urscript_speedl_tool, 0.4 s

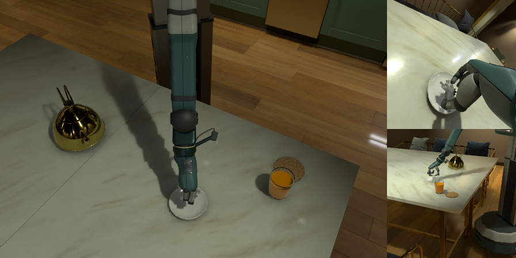R -20 866 516, 0 100 0, -2 0 -100, 13, tips 17 24 107, 18 62 108, 6 44 71. Camera 909, -1 75 67, 100 1 0

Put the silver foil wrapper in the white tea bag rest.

speedl(in_tool([-0.015, 0.024, 0.041, 0.00, 0.00, 0.00]), a=5)
rq_move(224)
set_thumb([0.000, 0.000, 0.000])
set_index([0.000, 0.000, 0.000])
set_middle([0.000, 0.000, 0.000])
